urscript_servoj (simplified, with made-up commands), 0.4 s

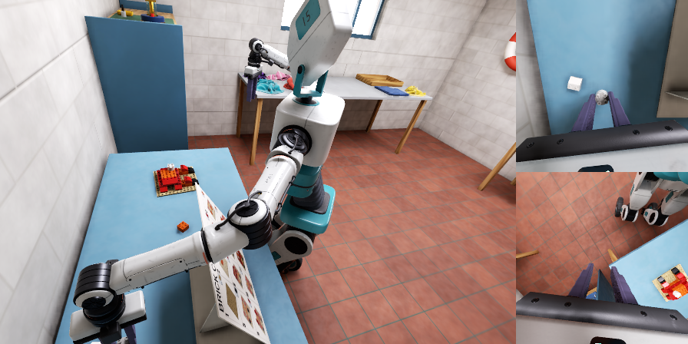R joints 114 63 -88 100 -74 111 -139, 419 -340 1075, -1 0 -100, 1 100 0, 42. L joints 105 96 -121 54 -82 76 -84, 243 764 817, 0 1 -100, -67 -74 -1, 30. Torso joints 332. Base. Camera -69 896 1533, 24 -78 -58, -92 -38 12
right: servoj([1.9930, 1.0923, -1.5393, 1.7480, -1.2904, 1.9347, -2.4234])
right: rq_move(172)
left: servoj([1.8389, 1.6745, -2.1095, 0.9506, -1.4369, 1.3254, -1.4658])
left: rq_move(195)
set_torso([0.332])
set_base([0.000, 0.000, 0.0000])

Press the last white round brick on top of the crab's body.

left: servoj([1.8802, 1.7337, -1.8293, 1.1170, -1.6396, 1.5918, -1.3450])
left: rq_move(255)
